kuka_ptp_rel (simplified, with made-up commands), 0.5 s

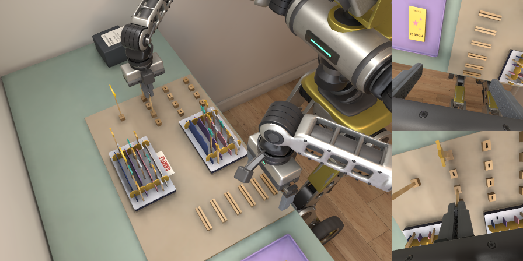R joints 108 46 -114 88 -77 80 -51, 497 -265 119, 0 0 -100, -100 1 0, 3. L joints 118 50 -102 109 -70 93 -124, 404 207 221, 0 0 -100, -2 -100 0, 110. Torso joints 380. Base. Camera 684 481 920, -24 -55 -80, -88 47 -6

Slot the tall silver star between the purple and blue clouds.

R: PTP_REL {A1 7.47, A2 -3.28, A3 2.65, A4 6.45, A5 5.20, A6 5.46, A7 9.30}
R: GRIP(0.2)
